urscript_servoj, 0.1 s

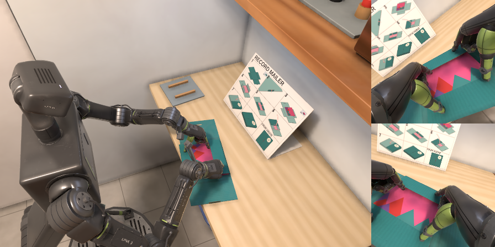R joints 33 20 -38 103 21 -75 56, 536 -53 24, 6 37 -93, 100 -9 3, 77, tips 15 -17 121, 16 107 123, 6 43 74, -10 40 66, -22 39 60. L joints 37 19 -39 102 24 -81 39, 528 68 24, -1 -15 -99, -99 14 -1, 66, tips 13 9 124, 15 -99 126, 6 -44 74, -10 -40 66, -21 -39 59. Torso joints 423. Base. Camera 226 -638 1062, 22 63 -75, 94 -34 -1
servoj([0.5795, 0.3429, -0.6667, 1.7966, 0.3626, -1.3078, 0.9805]) # right
rq_move(51) # right
set_thumb([0.015, -0.017, 0.121]) # right
set_index([0.016, 0.107, 0.123]) # right
set_middle([0.006, 0.043, 0.074]) # right
set_ring([-0.010, 0.040, 0.066]) # right
set_little([-0.022, 0.039, 0.060]) # right
servoj([0.6394, 0.3396, -0.6788, 1.7772, 0.4190, -1.4219, 0.6724]) # left
rq_move(81) # left
set_thumb([0.013, 0.009, 0.124]) # left
set_index([0.015, -0.099, 0.126]) # left
set_middle([0.006, -0.044, 0.074]) # left
set_ring([-0.010, -0.040, 0.066]) # left
set_little([-0.021, -0.039, 0.059]) # left
set_torso([0.423])
set_base([0.000, 0.000, 0.0000])

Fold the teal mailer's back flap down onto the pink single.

servoj([0.5811, 0.3407, -0.6681, 1.7905, 0.3694, -1.3108, 0.9777]) # right
rq_move(56) # right
set_thumb([0.016, -0.016, 0.121]) # right
set_index([0.016, 0.106, 0.124]) # right
set_little([-0.021, 0.039, 0.060]) # right
servoj([0.6316, 0.3402, -0.6806, 1.7739, 0.4055, -1.4071, 0.6770]) # left
rq_move(130) # left
set_thumb([0.015, -0.006, 0.127]) # left
set_index([0.015, -0.089, 0.128]) # left
set_middle([0.006, -0.044, 0.071]) # left
set_ring([-0.010, -0.040, 0.063]) # left
set_little([-0.021, -0.039, 0.056]) # left
set_base([0.000, 0.000, 0.0001])
